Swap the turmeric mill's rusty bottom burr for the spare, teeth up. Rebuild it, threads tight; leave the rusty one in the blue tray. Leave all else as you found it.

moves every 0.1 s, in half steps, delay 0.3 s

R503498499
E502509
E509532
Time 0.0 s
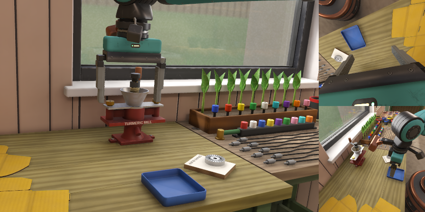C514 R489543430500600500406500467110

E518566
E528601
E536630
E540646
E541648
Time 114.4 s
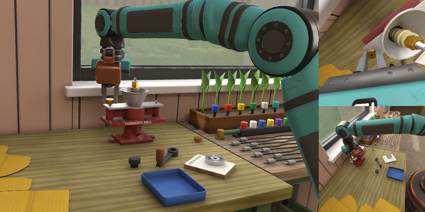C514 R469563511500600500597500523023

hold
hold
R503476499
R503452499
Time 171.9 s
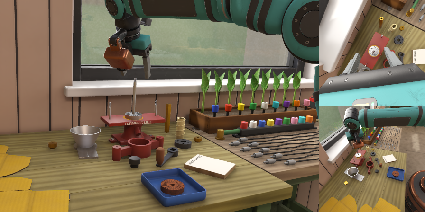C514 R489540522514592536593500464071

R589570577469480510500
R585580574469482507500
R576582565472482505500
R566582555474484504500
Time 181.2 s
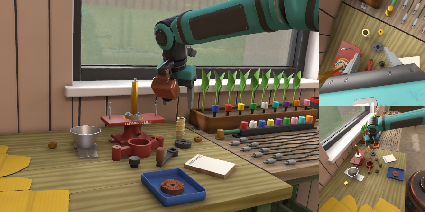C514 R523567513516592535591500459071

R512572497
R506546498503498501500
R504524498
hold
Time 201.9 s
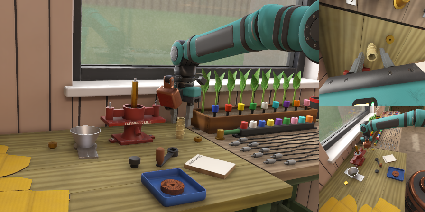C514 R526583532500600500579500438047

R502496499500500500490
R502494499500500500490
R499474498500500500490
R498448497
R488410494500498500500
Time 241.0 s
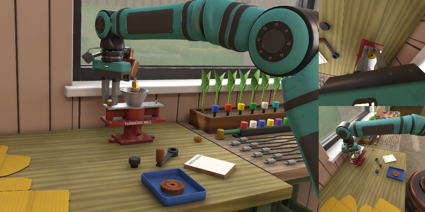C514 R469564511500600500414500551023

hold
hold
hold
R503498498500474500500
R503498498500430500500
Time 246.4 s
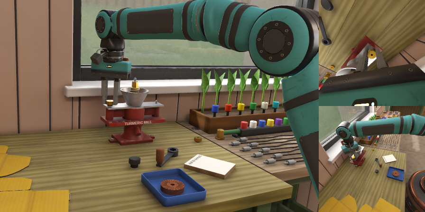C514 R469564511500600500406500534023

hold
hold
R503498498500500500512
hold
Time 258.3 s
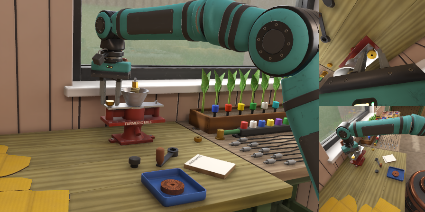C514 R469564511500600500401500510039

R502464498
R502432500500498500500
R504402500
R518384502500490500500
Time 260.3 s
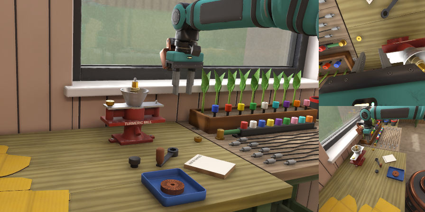C514 R528559523500600500415500447039

R545614506502480501500
R528596504503486500500
R514574502501490498500
R508548499501494498500
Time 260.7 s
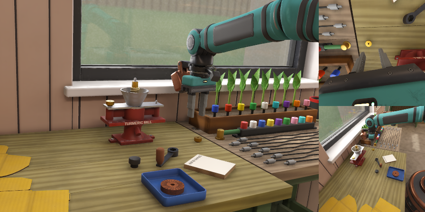C514 R539578525500600499423500436039

R504526498
hold
hold
hold
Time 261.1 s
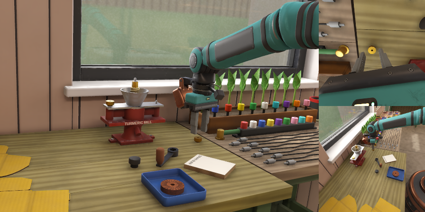C514 R541588526500600500426500433039

hold
hold
R499498499
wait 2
R499510499
R499524499499500501500
R499532499
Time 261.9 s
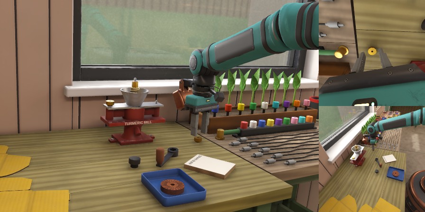C514 R541588525500600500426501433039

R499532499
R501520499
hold
hold
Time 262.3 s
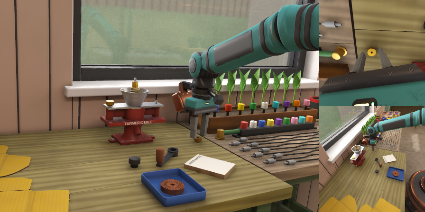C514 R540592526500600500426500432039

hold
hold
R500498500500500500461
hold
hold
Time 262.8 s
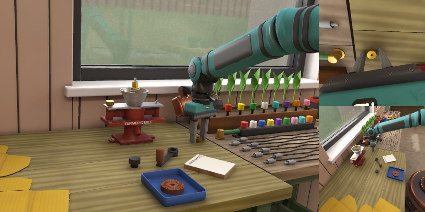C514 R541594526500600500426500433039

R500498497
R500484497501498501500
R497462497501494501500
R483430501501484501500
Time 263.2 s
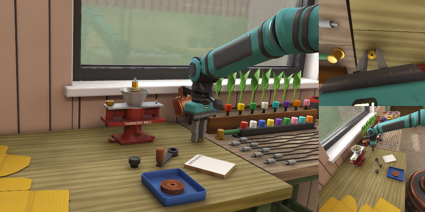C514 R540594526500600499426500433025

R462400503500472500500
R436382506500460500500
R418374507500452500500
R406376507500448500500
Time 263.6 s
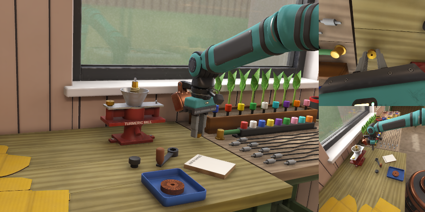C514 R538586526499600500431500428025

R399380509500448500500
R392388510500446500500
R389396511500444500500
R397424510500444500500
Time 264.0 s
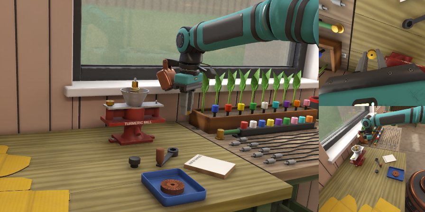C514 R525567527500600500452500412025

R413466507500446500500
R439504505500458500500
R466530503
R488532500500488502500
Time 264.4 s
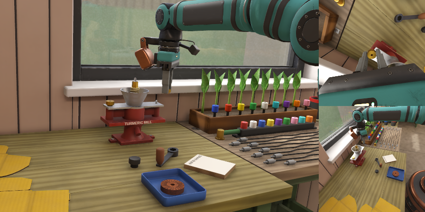C514 R509554529500600500480500402025

hold
hold
hold
R502498500
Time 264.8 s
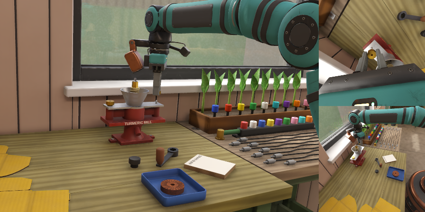C514 R504559529500600500491500400025

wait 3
R504506498498500500500
R504512498
R504518498
R502518500
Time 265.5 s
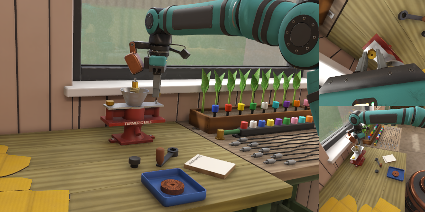C514 R504559530500600500491500400025

R502516498
R502514500500506500500
R502510498500542500500
R502504500500584500500
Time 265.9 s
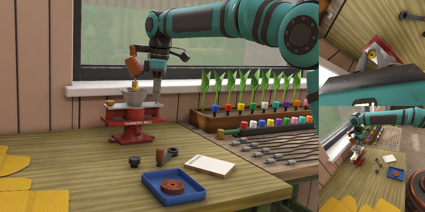C514 R504563529500600499491499400025

R502500500500620500500
R502500500500638500500
R502500499500644500500
R502500499500646500500
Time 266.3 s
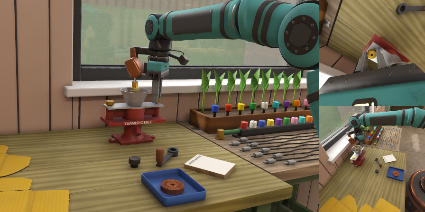C514 R504564530500600499460499408025

R501500499500644500500
R503500499500644500500
R503500499498644499500
R502500498498646500500
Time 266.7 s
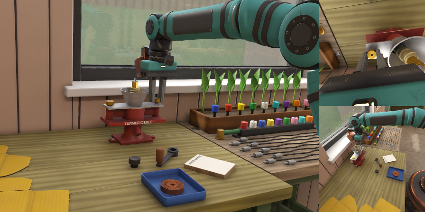C514 R504564530499600500407499462024

R502500498500646500500
R502500498500646500500
R501500497500646500500
R501500497500646500500
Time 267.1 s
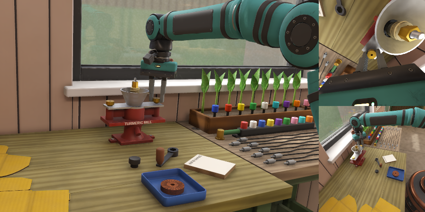C514 R504564530499600500407499537024

R501500499500646500500
R501500498500644500500
R501500498500644500500
R500500498500644500500
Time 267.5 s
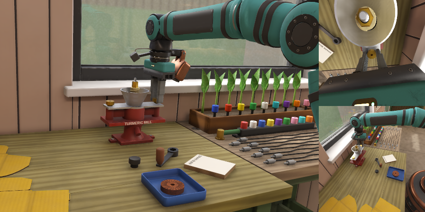C514 R505564530500600501460499592024

R500500498500646500500
R500500498500638500500
R499500498500604500500
hold
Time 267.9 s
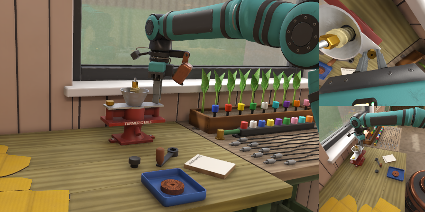C514 R505564529500600501535499594024

hold
hold
hold
hold
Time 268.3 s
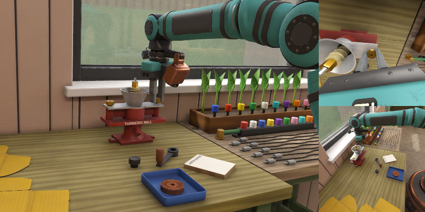C514 R505564529501600501572499569024

R501500499500500500511
hold
hold
R501498499
R501496499501476501500
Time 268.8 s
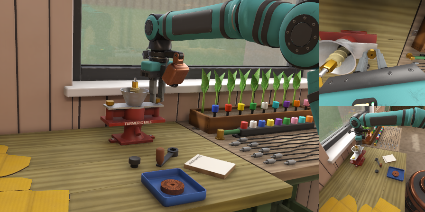C514 R505564529501600501573499569035

R501496499500430503500
R501496499499386501500
R502496499500358500500
R502496499500348500500
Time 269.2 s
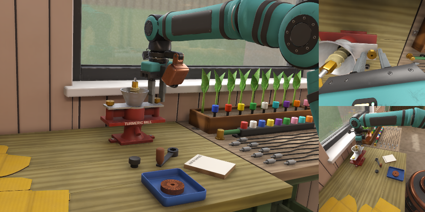C514 R504564530501600501569499572035

R502496499500346500500
R502496498500344500500
R502496498500344500500
R502496499500344500500
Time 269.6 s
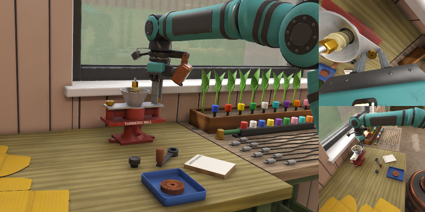C514 R504564529500600500504500600035

R501496498500344500500
R501496498502344501500
R502496499501344502500
R502496499501344502500
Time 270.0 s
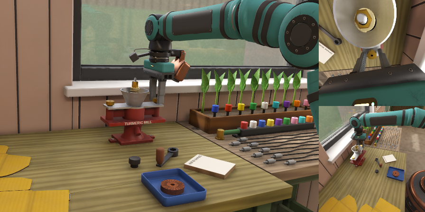C514 R504564529500600500429500570035

R502496499500344500500
R502496500500344500500
R502496498500344500500
R503496497500344500500
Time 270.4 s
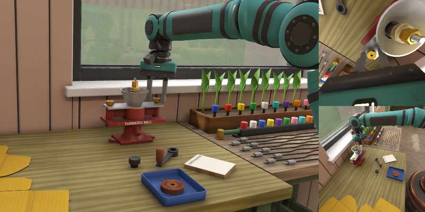C514 R504564529500600500400500494035

R503496499500344500500
R501498499500368500500
R502496499500412500500
hold
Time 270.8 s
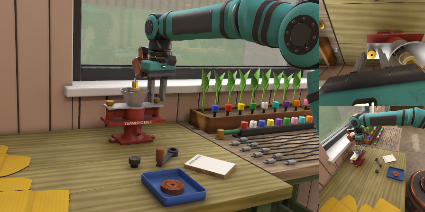C514 R504564530500600500438500422035

hold
hold
R502498498
R502498498500500500465
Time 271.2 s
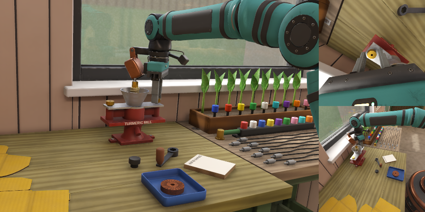C514 R504564530500600500481500402035

hold
hold
hold
R502498500500508502500
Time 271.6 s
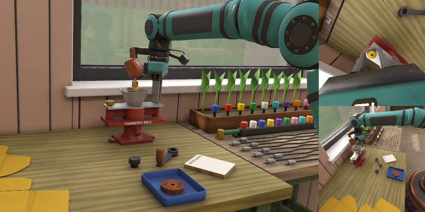C514 R504564530500600500482500402024

R502498500500548502500
R502498500500592500500
R502498500500630500500
R502498499500648500500
R502498499500654500500
